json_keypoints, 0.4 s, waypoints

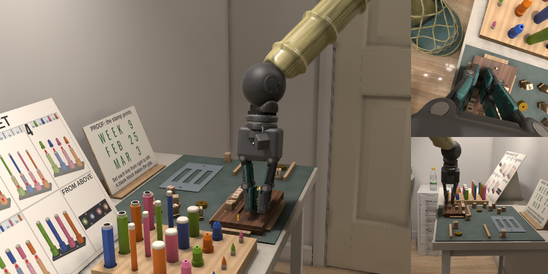R 548 145 834, -15 17 -97, 77 64 -1, 14. Camera -220 688 1236, 84 -47 -27, -49 -87 -3
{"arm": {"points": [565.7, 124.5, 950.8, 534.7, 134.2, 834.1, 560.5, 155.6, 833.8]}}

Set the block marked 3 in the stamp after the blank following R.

{"arm": {"points": [565.3, 125.2, 950.2, 528.5, 130.1, 833.5, 565.9, 161.1, 833.1]}}
